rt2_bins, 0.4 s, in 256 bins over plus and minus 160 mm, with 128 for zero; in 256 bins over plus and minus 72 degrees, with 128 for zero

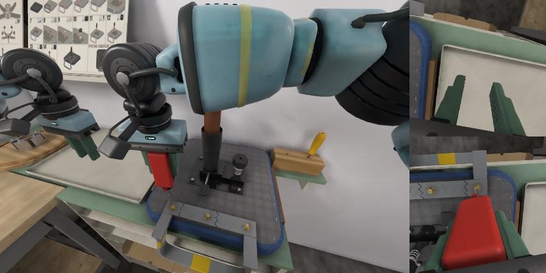R 404 95 242, 2 2 -100, 7 100 2, 42. L 464 319 234, -1 1 -100, 26 96 0, 32. Base. Head 0 35. Camera 185 0 486, 82 0 -57, 0 -100 0

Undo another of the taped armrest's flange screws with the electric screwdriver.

0 128 128 112 128 128 128 181 128 128 128 128 128 128 181 128 128 128 128 128
